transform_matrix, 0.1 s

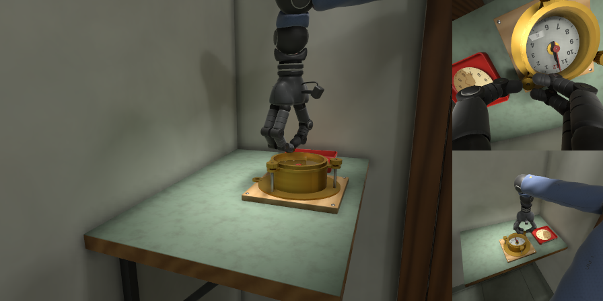R 762 -36 82, 0 0 -100, -38 93 0, 14, tips 0 -20 158, 15 18 161, -15 16 160. Base. Camera 41 374 279, 92 -31 -23, -33 -94 -3
matrix: -0.926 -0.377 0.004 0.762 -0.377 0.926 -0.002 -0.036 -0.003 -0.003 -1.000 0.082; gripper: 0.014; thumb: 0.000 -0.020 0.158; index: 0.015 0.018 0.161; middle: -0.015 0.016 0.160
base: 0.000 0.000 0.000

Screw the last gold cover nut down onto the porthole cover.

matrix: -1.000 0.015 0.002 0.761 0.015 1.000 -0.002 -0.037 -0.002 -0.002 -1.000 0.083; gripper: 0.000; thumb: 0.000 -0.014 0.156; index: 0.015 0.012 0.157; middle: -0.015 0.010 0.157
